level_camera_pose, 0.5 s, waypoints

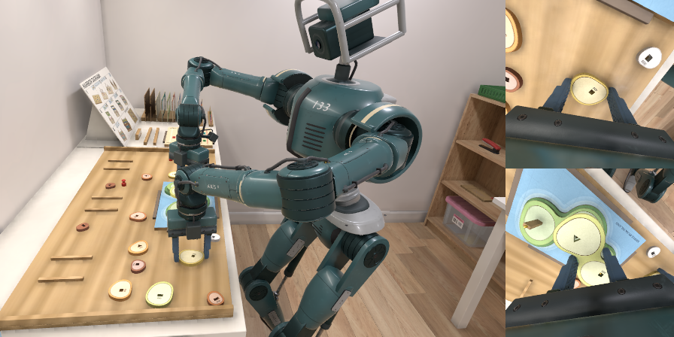R -148 475 881, 0 100 -1, 85 0 -53, 43. L -103 553 664, 0 100 0, 96 0 27, 62. Base. Camera 574, 4 42 91, 100 -9 0
R463619470500600499585500447043 L474638416500600500596500527062 B500500500

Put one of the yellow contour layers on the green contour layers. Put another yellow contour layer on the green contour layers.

R463620470500600499585500447030 L474638416500600500596500527050
